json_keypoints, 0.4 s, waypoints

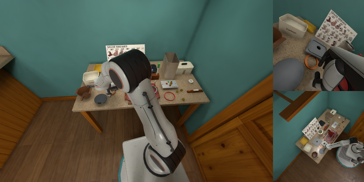R 635 220 58, -2 -1 -100, 94 -35 -1, 11, tips 24 43 155, 25 89 157, 9 62 106, -14 57 94, -31 56 85. Base. Camera 16 139 785, 62 -15 -77, -24 -97 0
{"arm": {"points": [637.0, 221.0, 178.1, 620.3, 225.3, 58.4, 649.5, 214.5, 58.0], "thumb": [24.3, 43.4, 154.9], "index": [24.8, 89.4, 156.6], "middle": [8.8, 62.1, 105.6], "ring": [-13.9, 57.0, 93.9], "little": [-30.6, 55.7, 84.7]}, "base": [0.0, 0.0, 0.000]}

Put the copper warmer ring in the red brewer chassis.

{"arm": {"points": [652.4, 227.9, 179.6, 635.4, 230.3, 59.9, 666.0, 224.6, 59.4], "thumb": [24.3, 43.3, 154.9], "index": [24.4, 89.4, 156.7], "middle": [8.7, 62.2, 105.9], "ring": [-14.0, 57.0, 94.0], "little": [-30.4, 55.7, 84.7]}}
